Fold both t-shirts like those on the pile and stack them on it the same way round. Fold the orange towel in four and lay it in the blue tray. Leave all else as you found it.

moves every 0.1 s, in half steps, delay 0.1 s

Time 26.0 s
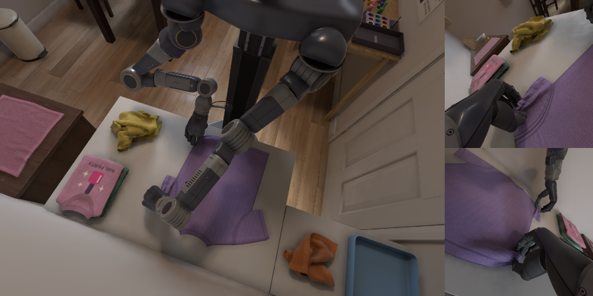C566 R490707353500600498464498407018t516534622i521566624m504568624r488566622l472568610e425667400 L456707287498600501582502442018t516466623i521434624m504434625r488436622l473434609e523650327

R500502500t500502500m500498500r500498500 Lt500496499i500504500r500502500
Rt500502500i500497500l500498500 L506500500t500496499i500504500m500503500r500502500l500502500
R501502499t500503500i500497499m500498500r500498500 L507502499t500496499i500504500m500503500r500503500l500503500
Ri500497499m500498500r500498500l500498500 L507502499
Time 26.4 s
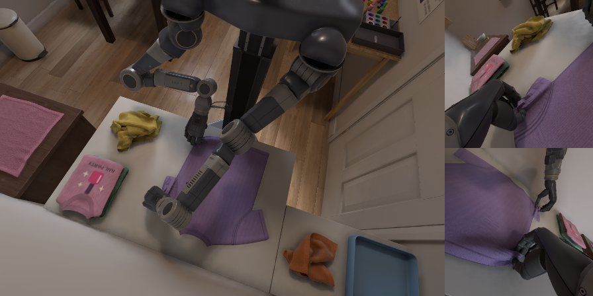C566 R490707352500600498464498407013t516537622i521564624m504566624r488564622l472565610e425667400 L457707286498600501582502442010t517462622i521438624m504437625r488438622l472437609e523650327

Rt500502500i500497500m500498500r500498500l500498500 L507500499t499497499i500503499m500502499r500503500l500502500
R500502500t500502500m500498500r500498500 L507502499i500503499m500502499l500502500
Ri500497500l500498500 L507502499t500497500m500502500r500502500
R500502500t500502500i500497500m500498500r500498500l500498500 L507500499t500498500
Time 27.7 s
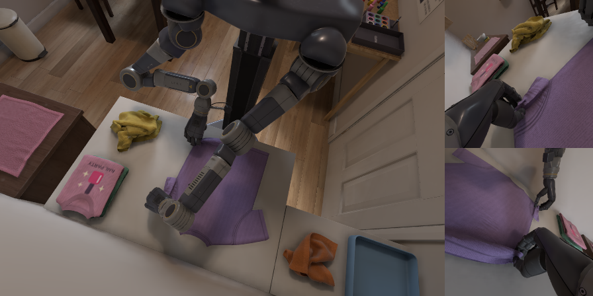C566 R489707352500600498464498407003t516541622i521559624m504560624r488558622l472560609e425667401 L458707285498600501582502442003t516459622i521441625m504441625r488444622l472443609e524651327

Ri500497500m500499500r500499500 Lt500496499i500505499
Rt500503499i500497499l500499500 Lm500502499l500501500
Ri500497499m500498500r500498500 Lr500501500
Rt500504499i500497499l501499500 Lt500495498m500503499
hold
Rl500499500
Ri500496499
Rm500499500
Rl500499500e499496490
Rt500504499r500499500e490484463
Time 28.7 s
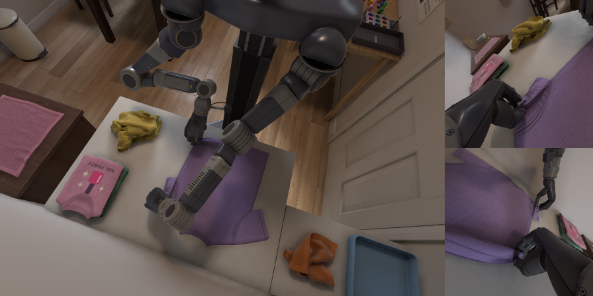C566 R489707352500600498464498407002t516542622i521559625m504558624r488556622l472558609e425667400 L458707285498600501582502442003t516460622i521441625m504442624r488446622l472444609e524651327

Re485468436
Ri500495499e485460424
Re489456420
R504502502m500499500l500499500e497454419
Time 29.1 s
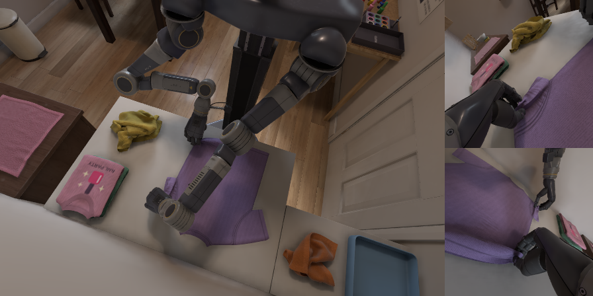C566 R489707352500600498464498407001t516542622i521558625m504558625r488555622l472557609e422659385 L458707285498600501582502442003t516460622i521441625m504442624r488446622l472444609e524651327

Rt500505499r500499500e502450419
Rm500498499e506448421 L504502502
Ri500495498e513446423
Rt500506498r500499500l500499500e519444423
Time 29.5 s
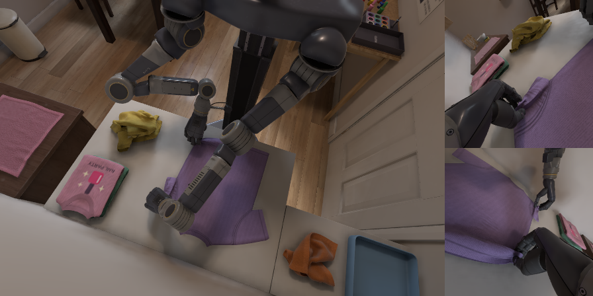C566 R489707352500600498464498407001t516542623i521558625m504557624r488554622l472556609e423648368 L458707285498600501582502442003t516460622i521441625m504442624r488446622l472444609e524651327

Re526442425
Ri499494499e533442429
Rt500505498e538440432
Re548438434
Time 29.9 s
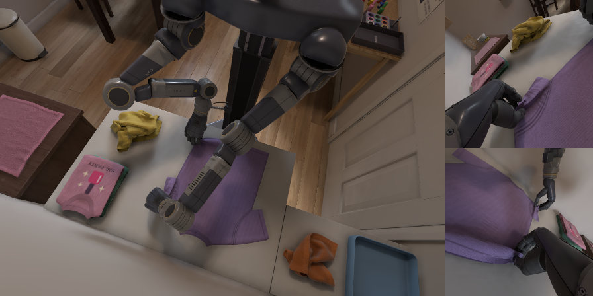C566 R489707352500600498464498407001t516542623i521558625m504557624r488553622l472555609e430636353 L458707285498600501582502442003t516460622i521441625m504442624r488446622l472444609e524651327

Rt500506498m500498500e552438439
Re556440446
Re566442451
R504496502504500502500i500494498m500498499r500499500l500499500e547452468 L506492500
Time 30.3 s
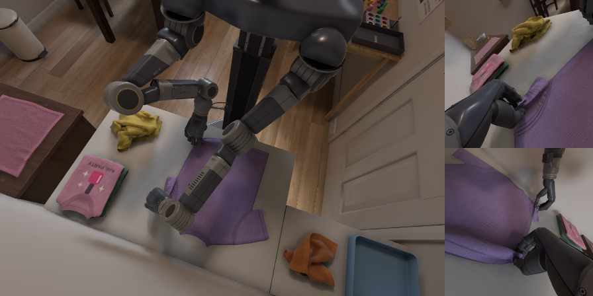C566 R489707351500600498464498407001t516541623i521558625m504556625r488553622l472555609e443623341 L458707285498600501582502442003t516460622i521441625m504442624r488446622l472444609e524651327

R508484500506500503500t501507498e515472489 L511474498501498501500
R511474501507500505500 L516460496501496504500
R514470501505500506500 L517458498503494506500
R516470499502500509500 L519460497504494507500
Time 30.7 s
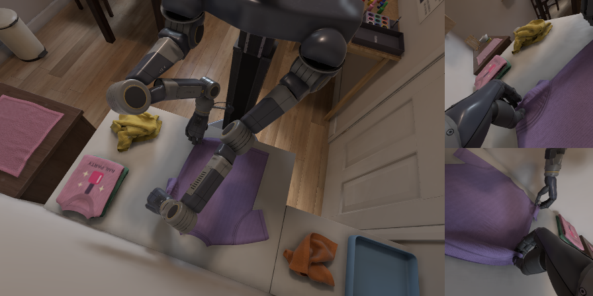C566 R491703351497600502464500407000t516542623i521558625m504556625r488552622l472554609e445618339 L461702284496600502583504444003t516460622i521441625m504443624r488446622l472444609e524653329

R517472498504498510500 L522460494505494506500
R517474498505498512500 L524464494505494506500
R519476497505500512500 L526466493504492507500
R521478497504500513500 L526468493505492509500
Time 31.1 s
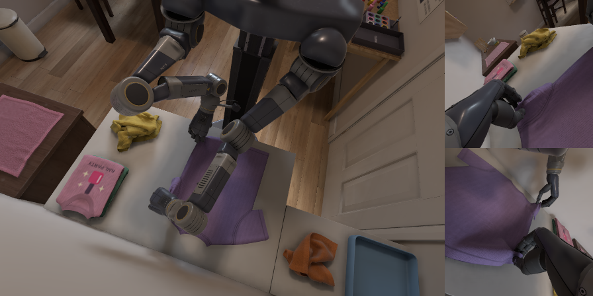C566 R494697351489599505464500407000t516542623i521558625m504556625r488552622l472554609e450617337 L465694283491599505585510449003t516460622i521441625m504443624r488446622l472444609e524655330

R521478497504500513500e535494487 L527468494505492509500
R521480497505500514500e536488486 L530474491505490509500
R523484495505500514500e543482485 L530476491507490510500
R524486497505498514500e547480487 L532480490507490510500e504504496
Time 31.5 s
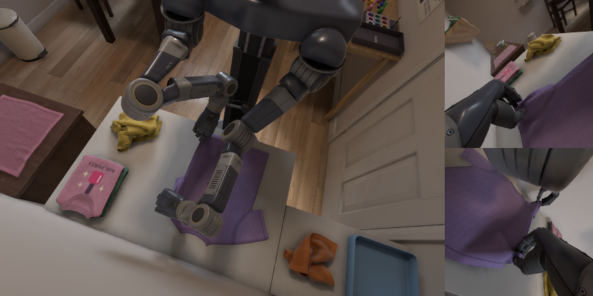C566 R498693350479597508464500407000t516542623i521558625m504556625r488552622l472554609e459615334 L470687281483598508588519455003t516460622i521441625m504443624r488446622l472444609e526657331

R524488497505498514500e547480489 L532484490505490512500e501504499
R524490497506500516500e549482491 L532486490505488512500e507510502
R524494497506500516500e548486494 L533490492505488512500
R527496497506498516500e550486495 L534494490505490512500
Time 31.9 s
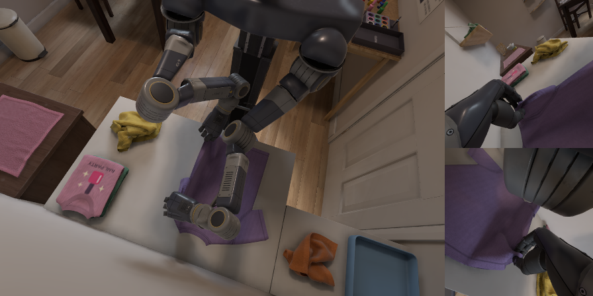C566 R502690349468594512465500406000t516542623i521558625m504556625r488552622l472554609e471611332 L477684279474596511589528464003t516459622i521441625m504443624r488446622l472444609e527660332

R526498496506498516500e548484497 L534498490505490512500
R520498498505500512500e538492500 L526500493502492509500
Re514498501 L511500498501496504500
hold
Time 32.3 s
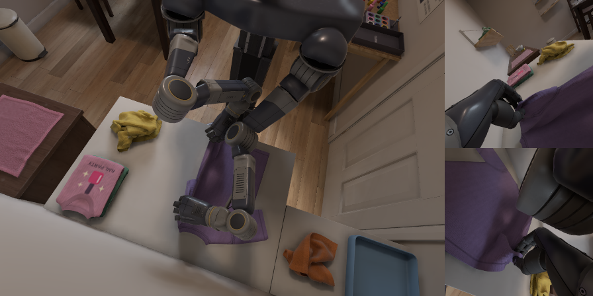C566 R507690348459590515466500406000t516542623i521558625m504556625r488552622l472554609e479609331 L483684277466593511589536470003t516459622i521441625m504443624r488446622l472444609e529662333

hold
hold
hold
R501500501
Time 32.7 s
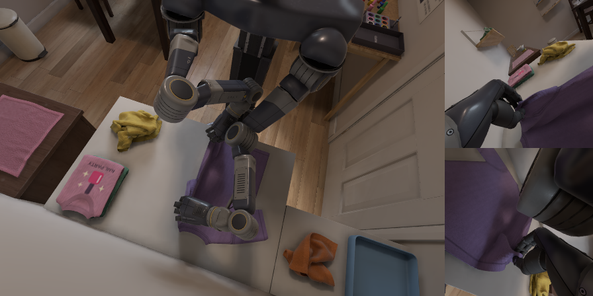C566 R507690348459590515466500406000t516542623i521558625m504556625r488552622l472554609e478609331 L483684277466593511589536471003t516459622i521441625m504443624r488446622l472444609e529662333

Le516512494
Le533522489
Le539524486
Le539522486
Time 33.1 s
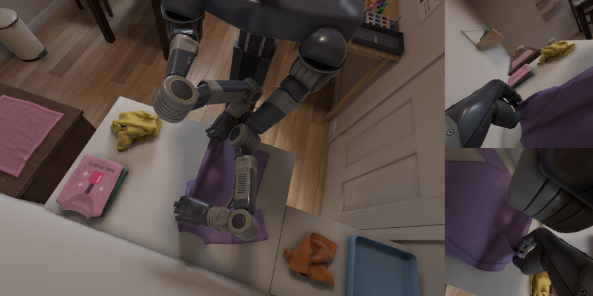C566 R507690348459590515466500406000t516542623i521558625m504556625r488552622l472554609e478609331 L483683277466593511589536470003t516459622i521441625m504443624r488446622l472444609e534666331

Le539520486
Le540516485
Le539512483
Le539512483
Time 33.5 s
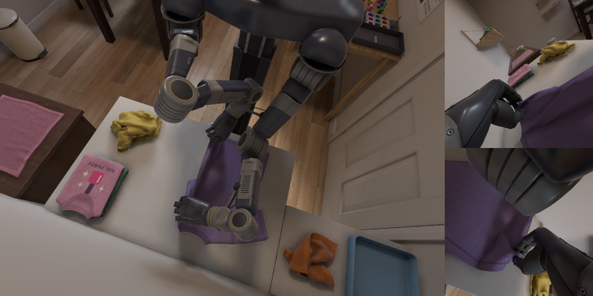C566 R507690348459590515466500406000t516542623i521558625m504556625r488552622l472554609e478609331 L483683277466593511589535471003t516459622i521441625m504443624r488446622l472444609e543670328

Le538510482
Le538506482
Le539504481
Le539502481
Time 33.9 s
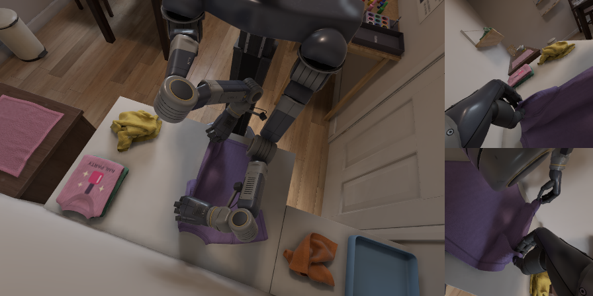C566 R507690348459590515466500406000t516542623i521558625m504556625r488552622l472554609e478609331 L483683277466593511589536471003t516459622i521441625m504443624r488446622l472444609e551671324

Le539500481
L501498501e538498482
R508502500501500507500e520496501 L511502498501496504500e531504493
R518504499504500513500e542496502 L524504494502492509500
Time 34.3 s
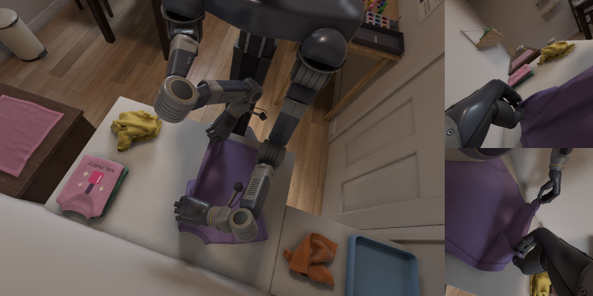C566 R507690348458590515465500406000t516542623i521558625m504556625r488552622l472554609e480609331 L483684276466593511589536471003t516459622i521441625m504443624r488446622l472444609e559672321

R524508497506498516500e549496504 L531510493502490511500
R523510498506498516500e548498505 L531514493504490513500
R520512498505500514500e546500506 L530518491502490511500
R520514498504500513500e544500506 L526520493502490511500
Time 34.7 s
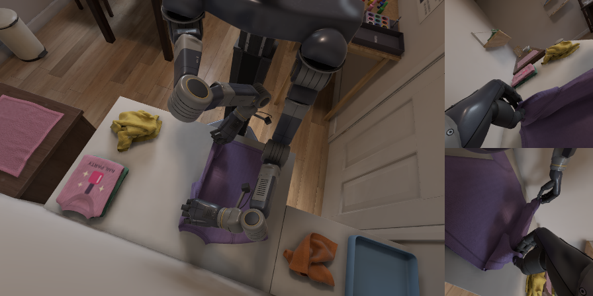C566 R511692347448583519466500406000t516542623i521558625m504556625r488552622l472554609e491609332 L489686275457590511587544479003t516459622i521441625m504442625r488446622l472444609e563677326

R520516498505500512500e542502508 L524524494502490511500
R518518499505498512500e541504509 L524526494502492509500
R516522499504498510500e535514509 L523530495501492507500
R513524499504500510500e528520507 L522532494501492507500
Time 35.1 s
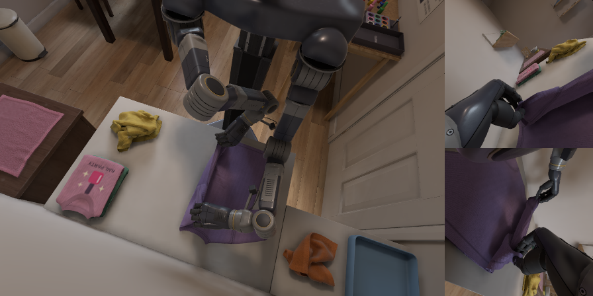C566 R515695347440577521467500406000t516542623i521558625m504556625r488552622l472554609e500610334 L495692273450586509585551485003t516459622i521441625m504442625r488446622l472444609e566680331

R513524499504500510500 L517532495501494507500
R511524501502500509500 L516534496501494507500
R511524501503500506500 L514536498500494506500
R508524500501498504500 L511536498500496506500
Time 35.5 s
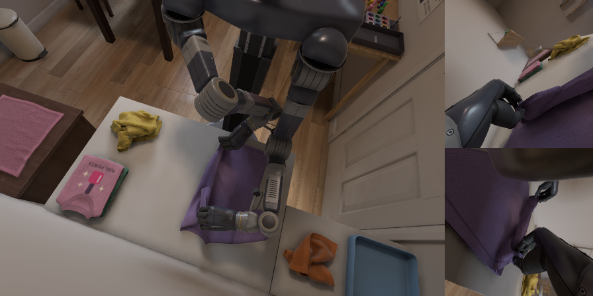C566 R518701346435572523467500406000t516542623i521558625m504556625r488552622l472554609e505616336 L499699271445583507582556490003t516459622i521441625m504442625r488446622l472444609e568682335

R504518502500500503500 L507524499
hold
R500500503500500500500
hold
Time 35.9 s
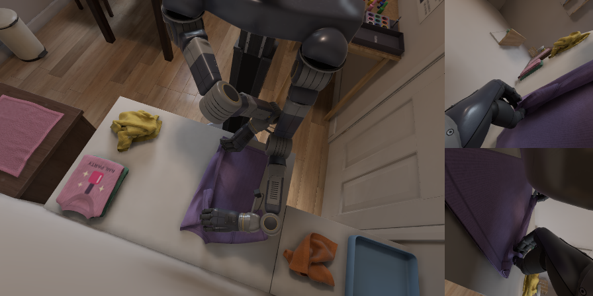C566 R519704346433571523467500406000t516542623i521558625m504556625r488552622l472554609e507618337 L500704271443582506581557491002t516459622i521441625m504442625r488446622l472444609e568682335

hold
Le507500496
Le519500494
L499498501e523500493
Le522498491
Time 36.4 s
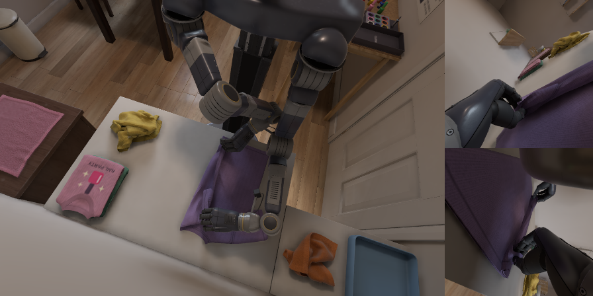C566 R519704346433571523467500406000t516542623i521558625m504556625r488552622l472554609e507618337 L500704271443582506581557491002t516459622i521441625m504442625r488446622l472444609e572682334

Le522496491
R497492503 L496490504
R493484504 L490478507500502500500
R491476505 L485470508500506500500
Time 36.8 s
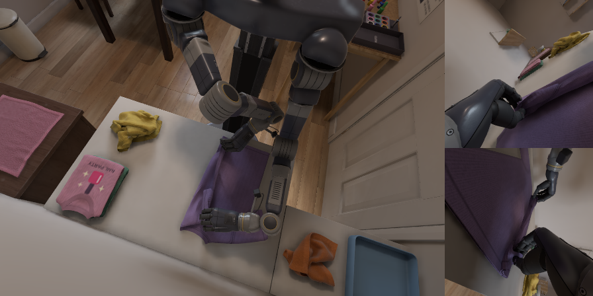C566 R519702346433571523467500406000t516542623i521558625m504556625r488552622l472554609e506617336 L499702271443582507581557491003t516459622i521441625m504442625r488446622l472444609e574681333

R490474504 L483468508500506500500
R488478505e490480495 L478470509500506500500
R484480506e489478497 L477472510500506500500e495492491
R481482509 L474476510499506499500e488494487
